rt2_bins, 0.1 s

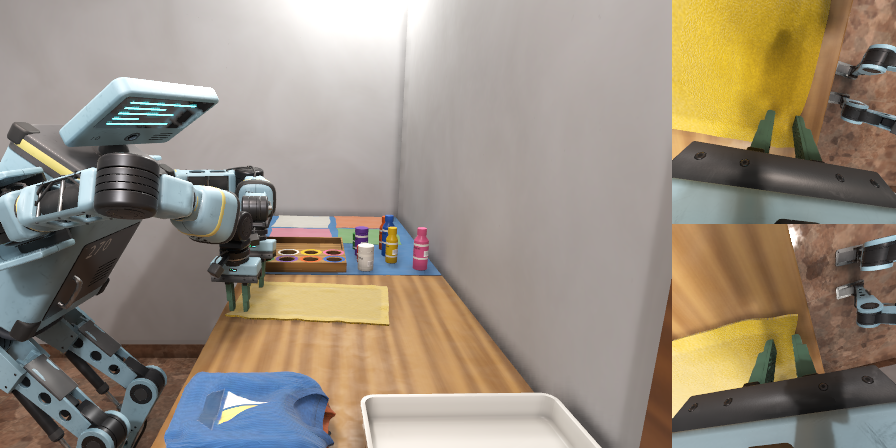R 476 -81 16, 1 12 -99, -100 2 -1, 24. L 474 80 17, 0 -12 -99, -100 1 0, 26. Base. Camera 775 -1093 455, -6 97 -22, 100 7 2

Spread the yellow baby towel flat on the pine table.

0 128 128 128 128 128 128 215 128 128 128 128 128 128 206 128 128 128
